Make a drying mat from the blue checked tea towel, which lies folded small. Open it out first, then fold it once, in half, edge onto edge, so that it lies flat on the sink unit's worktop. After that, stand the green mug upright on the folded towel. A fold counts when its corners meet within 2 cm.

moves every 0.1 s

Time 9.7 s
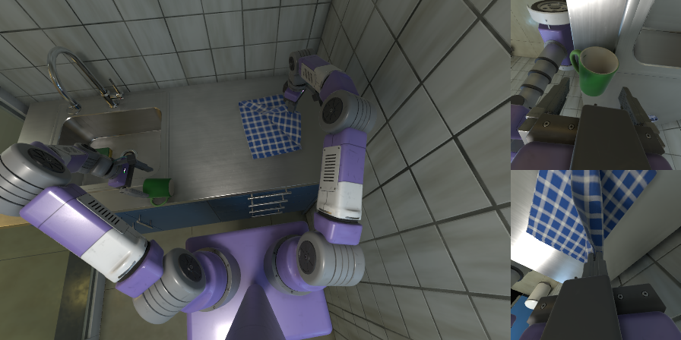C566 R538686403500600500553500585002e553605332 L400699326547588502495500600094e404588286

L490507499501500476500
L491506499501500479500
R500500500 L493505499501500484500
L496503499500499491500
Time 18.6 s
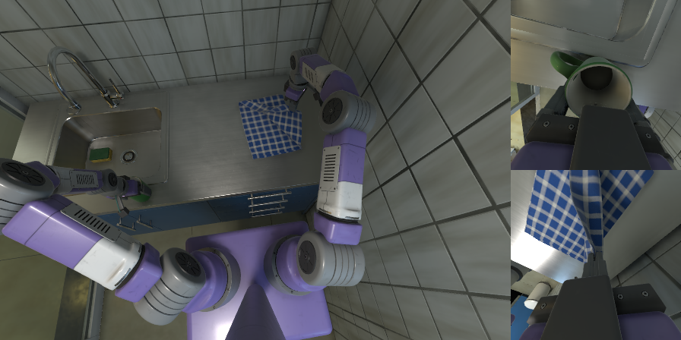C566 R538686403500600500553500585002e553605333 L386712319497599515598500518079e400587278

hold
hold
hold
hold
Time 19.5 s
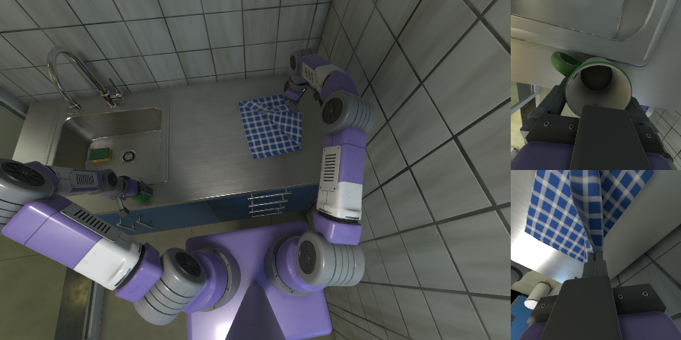C566 R539686403500600500553500585002e553605333 L386712319497599515598500518094e400587278

hold
hold
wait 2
L500485500
L500468500
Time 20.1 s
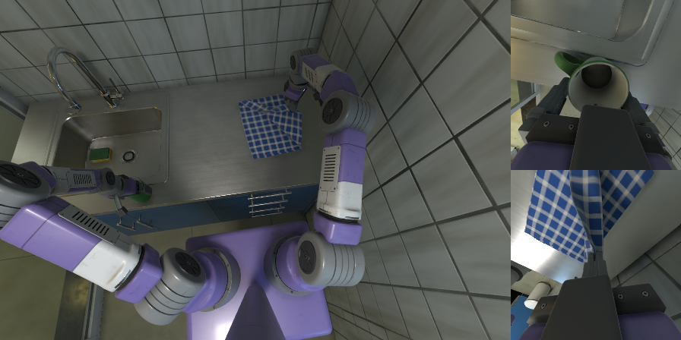C566 R539686403500600500553500585002e553605332 L386707318497599515598500518094e401585276

L500456500
L502452500500502500494
L510456504500509502500
L519466508500517504493
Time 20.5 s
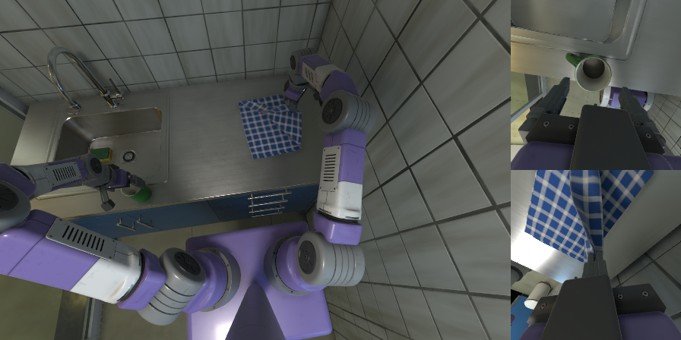C566 R539686403500600500553500585002e553605333 L388689319497599515599502513094e407574266

L527481511500523505500
L530494512500527506500
L531500513500529506493
L530500512500529506500
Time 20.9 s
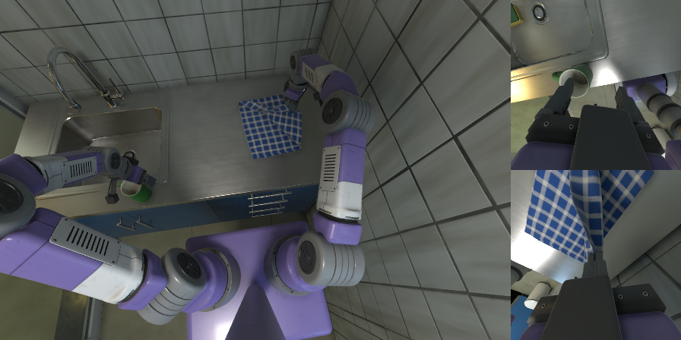C566 R539686403500600500553500585002e553605333 L401684324494598517596510473080e412570266

L530500512501529507493
L531500512501529507500
L532500512500529507493
L532501513500529506500
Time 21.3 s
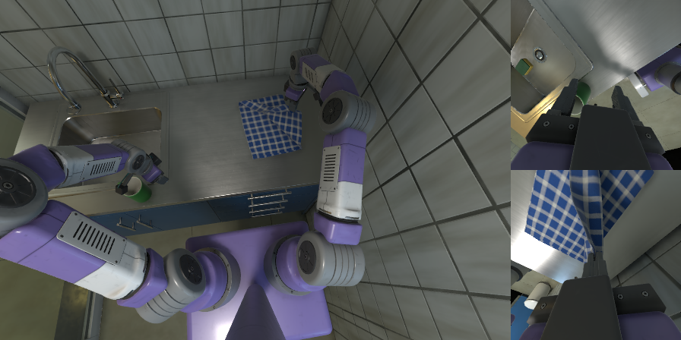C566 R539686403500600500553500585002e553605333 L416684330492597521569521431066e416569270

L533501514500529506493
L535502514500529506500
L536503515501529506493
L537503516501529506500e504507518
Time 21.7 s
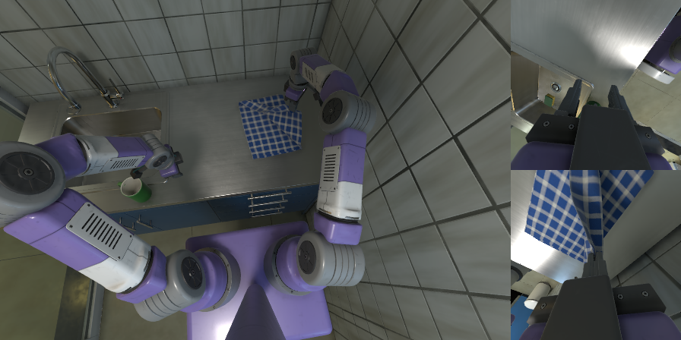C566 R539686403500600500553500585002e553605333 L432685337493597525530526408052e419570277

L538504516500529505493
L538505516500529505500
L539506516500529505496
L541507517500529505500
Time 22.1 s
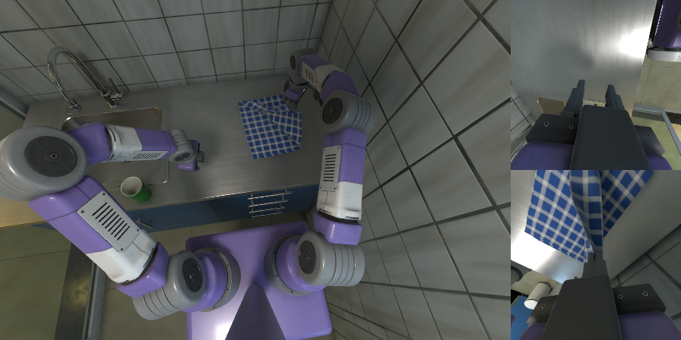C566 R539686403500600500553500585002e553605333 L449688344497596527484526405041e421575286

L540507517500530505500
L540507517500530505500
L541508517499529504500
L543509518498529504500
